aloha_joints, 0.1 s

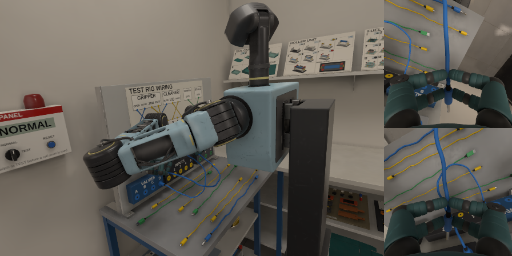R joints 60 37 -66 115 69 -103 1, 415 -113 223, 2 -1 -100, 37 93 0, 0, tips 19 -8 108, 19 8 107, -19 12 108, -19 -12 107. L joints 68 50 -72 124 78 -98 3, 387 151 236, 1 0 -100, -37 93 0, 0, tips 19 8 108, 19 -8 107, -19 -11 107, -19 13 107. Torso joints 861. Base. Camera -187 670 602, 60 -77 -23, -80 -60 -8
[1.179, 0.864, -1.265, 2.156, 1.353, -1.705, 0.049, 0.00, 0.019, 0.008, 0.108, 0.019, -0.008, 0.107, -0.019, -0.011, 0.107, -0.019, 0.013, 0.107, 1.053, 0.654, -1.156, 1.999, 1.201, -1.803, 0.021, 0.00, 0.019, -0.008, 0.108, 0.019, 0.008, 0.107, -0.019, 0.012, 0.108, -0.019, -0.012, 0.107, 0.861, 0.000, 0.000, 0.000]

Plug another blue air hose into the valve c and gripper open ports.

[1.214, 0.928, -1.234, 2.088, 1.404, -1.709, -0.243, 0.00, 0.019, -0.006, 0.096, 0.019, 0.010, 0.090, -0.019, 0.007, 0.090, -0.019, -0.007, 0.090, 1.168, 0.407, -1.234, 1.780, 1.199, -1.791, -0.096, 0.00, 0.019, 0.005, 0.096, 0.019, -0.010, 0.090, -0.019, -0.008, 0.090, -0.019, 0.007, 0.090, 0.861, 0.000, 0.000, 0.000]
